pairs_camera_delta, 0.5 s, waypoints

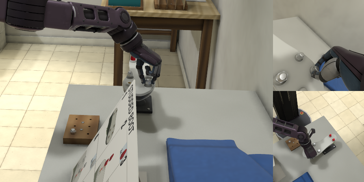R 34 -32 1315, -5 90 43, 100 4 2, 6, tips 13 27 105, 14 52 106, 6 37 59, -8 34 53, -18 33 48. Base. Camera 1499, 4 -90 -43

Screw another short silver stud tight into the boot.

position x=+0 y=+0 z=+0 rotation rx=+0.0 ry=+0.0 rz=+0.0 grip=-2 thumb thumb_x=-13 thumb_y=+3 thumb_z=-1 index index_x=+11 index_y=-2 index_z=-1 middle middle_x=+0 middle_y=+0 middle_z=+0 ring ring_x=+0 ring_y=+0 ring_z=+0 little little_x=+0 little_y=+0 little_z=+0 | base forward=+0 left=+0 turn_left=+0.0
